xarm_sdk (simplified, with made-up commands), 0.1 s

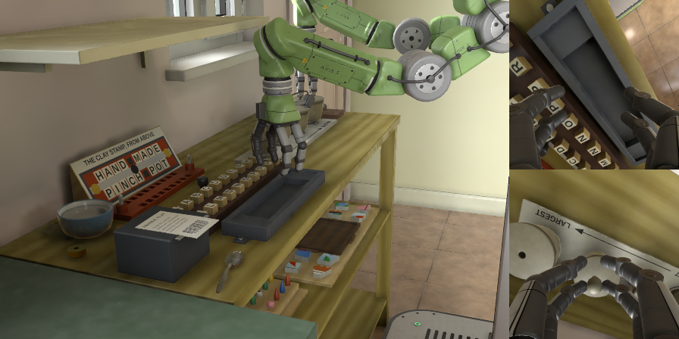R 498 -148 136, 0 -1 -100, -43 90 -1, 16, tips 19 -16 147, 18 16 146, -18 17 147, -18 -17 147. L 383 359 79, 0 0 -100, -82 57 0, 73, tips 19 45 146, 18 -44 146, -18 -44 146, -18 45 146. Base. Camera -61 1462 453, 39 -87 -31, -91 -40 -3
right.set_servo_cartesian([498.1, -147.8, 135.8, -179.5, -0.5, -154.8])
right.set_gripper_position(105)
right.move_thumb(18.5, -15.8, 146.8)
right.move_index(18.4, 15.8, 146.5)
right.move_middle(-18.4, 17.3, 147.2)
right.move_ring(-18.4, -16.8, 147.1)
left.set_servo_cartesian([383.3, 358.6, 78.8, 179.9, -0.1, -125.0])
left.set_gripper_position(491)
left.move_thumb(18.8, 44.6, 146.5)
left.move_index(18.4, -44.3, 146.5)
left.move_middle(-18.4, -44.5, 146.4)
left.move_ring(-18.4, 44.5, 146.5)
base.move(0.0, 0.0, 0.0)

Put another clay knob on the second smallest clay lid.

right.set_servo_cartesian([504.3, -91.4, 131.2, -179.9, -0.1, -154.7])
right.set_gripper_position(108)
right.move_thumb(18.5, -16.0, 146.9)
right.move_index(18.4, 16.1, 146.6)
right.move_middle(-18.4, 13.9, 146.2)
right.move_ring(-18.4, -14.9, 146.8)
left.set_servo_cartesian([383.3, 358.5, 78.8, 179.9, -0.1, -125.0])
left.set_gripper_position(498)
left.move_thumb(18.8, 44.2, 146.5)
left.move_index(18.4, -44.6, 146.5)
left.move_ring(-18.4, 44.8, 146.5)
base.move(0.0, -0.1, 0.0)
